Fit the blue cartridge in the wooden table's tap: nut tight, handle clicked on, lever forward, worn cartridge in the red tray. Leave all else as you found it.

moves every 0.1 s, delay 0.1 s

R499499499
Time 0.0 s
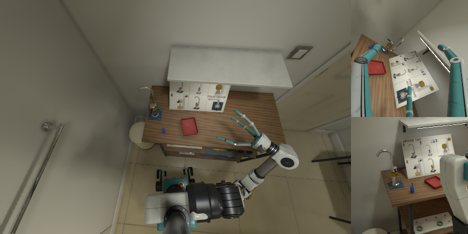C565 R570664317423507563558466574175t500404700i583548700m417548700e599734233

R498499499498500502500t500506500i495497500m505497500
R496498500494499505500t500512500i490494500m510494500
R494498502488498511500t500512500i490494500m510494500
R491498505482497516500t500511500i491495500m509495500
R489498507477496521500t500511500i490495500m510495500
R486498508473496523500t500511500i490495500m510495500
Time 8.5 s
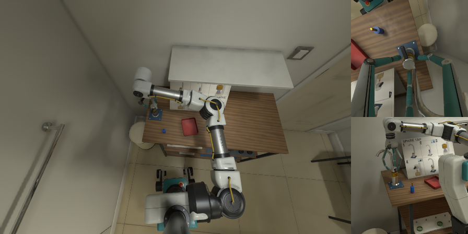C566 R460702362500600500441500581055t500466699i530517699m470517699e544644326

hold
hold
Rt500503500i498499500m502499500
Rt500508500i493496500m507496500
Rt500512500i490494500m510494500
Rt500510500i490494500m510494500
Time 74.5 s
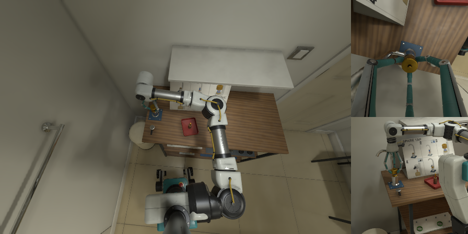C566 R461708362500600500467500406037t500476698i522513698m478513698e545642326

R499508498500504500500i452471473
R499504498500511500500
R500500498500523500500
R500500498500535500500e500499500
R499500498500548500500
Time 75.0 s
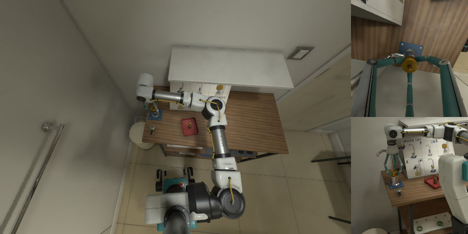C566 R461711362500600500452500412036t500476698i522512698m479513698e546644326

R499500498500559500500
R499500498500565500500e499497500
R499500498500567500500
R499500498500567500500
R499500498500563500500e498496500
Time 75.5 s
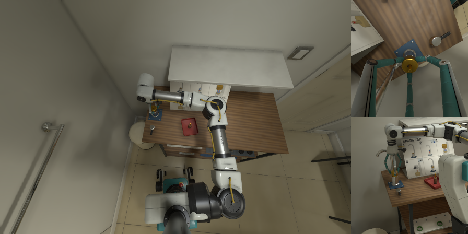C566 R461711362499600500402499481036t500476698i522512698m479513698e546643326

R498498499500546500500
R498496499500527499500
R498495499
Ri451473473m547471474
hold
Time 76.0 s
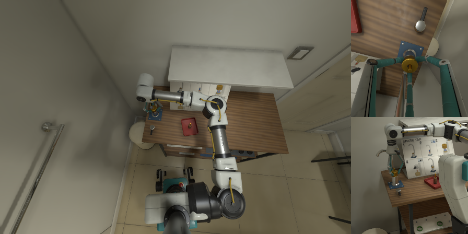C566 R461711362500600500405500532036t500476698i522512698m479513698e545641325

hold
R499497497505503500500
R499498496510506500500
R499498495514508500500
R498498495515512500500
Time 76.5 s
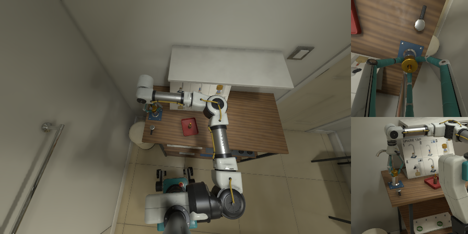C566 R461711362500600504406498535036t500476698i521513698m478513698e547641325

R498498496511528502500t500536486i453472474m549472472
R499498498507546506500e501500500
R499498500503559510500i455470475m551472471
R499498500503564512500e502500500
R499498500502566512500
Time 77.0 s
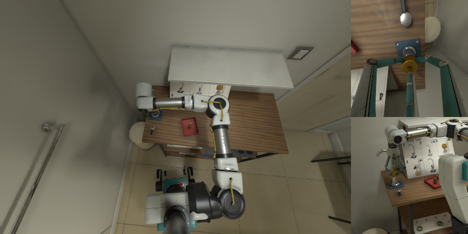C566 R460711362501599517440487579037t500476697i520513698m477513699e548640326

R499498499503566512500
R499499499502566512500t500535487i452471473
R499499499503566512500e500504501
R499499500503566512500
R499499500503566512500t500534488i449472471m547469472
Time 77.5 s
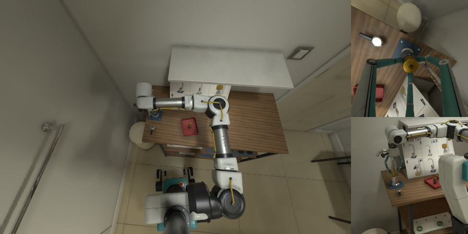C566 R460711362501599517525483595037t500477697i523512699m480515698e548641326

R499499500503566512500e502504500
R499499500502562512500
R499498500502544508500i448474471m545469474
R499499500502523505500
Ri446475471m543469476
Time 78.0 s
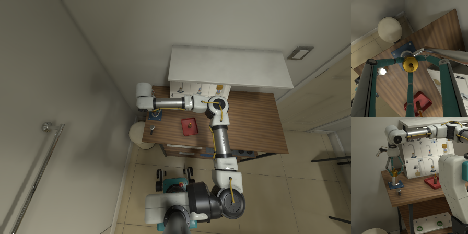C566 R460711362501599517593493535036t500476697i524511699m481514697e548643326

hold
R499498500502500500500
Rt500527492i458481481m534475484
R499498499502498500500t500509498i485493496m512491497
R499498499501497500500t500499500i501500500m501500500
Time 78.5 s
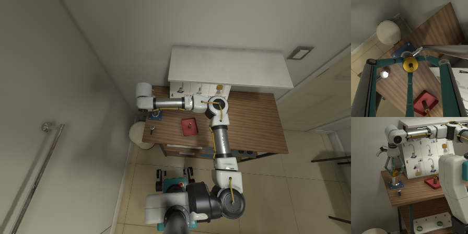C566 R460711362501599517595493532037t500476698i523512699m480514697e548643326

R499499499501496499500i502500500m500501500
R500499499501494499500t500499499i502500499m500501500
R500500499501488498500t500498500i502500500m500501500
R500499499500479496500t500494500i506504499m496503500
R499499499500464493500t500492501i505504500m493503501e499498500
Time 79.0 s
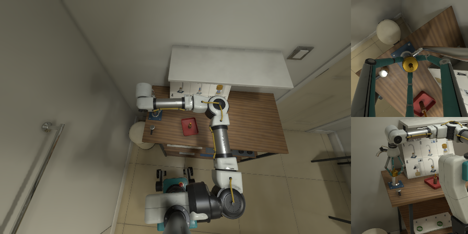C566 R460711362501598518592492538043t500473697i526512699m477515698e549643326

R499499499499450491500t500494501i503504500
R499499499499441489500t500497501m496500501e501495499
R500499499499437489500t500499501m498500501
R499499499500437488500
R499499498500436488500e500497500
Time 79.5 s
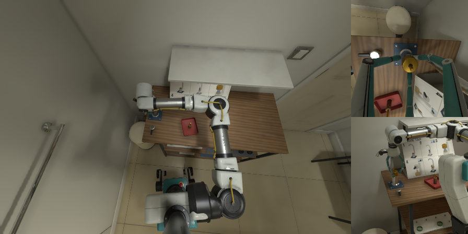C566 R460711362501598518535483592057t500465699i530517699m470518699e549641326

R499500499499436488500
R499499499499436488500
R499499499499437488500e498499500
R499499499499437488500
R499499499499436488500e500495499
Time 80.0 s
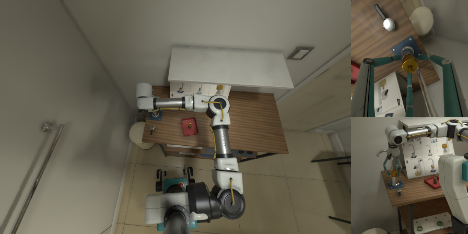C566 R460711362501598518444486581058t500465699i530517699m470518699e549640325

R499499499499436488500
R499498499500436488500
R499498498500436488500
R500499499500436488500e500499500
R500499499499437488500
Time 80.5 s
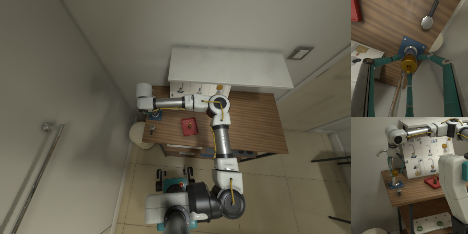C566 R460711362501598518400501501058t500465699i530517699m470518699e549639326

R500499499499437488500
R499499499499437488500e499499500
R499500499499436488500
R499499499500436488500
R499499498500436488500e498498500
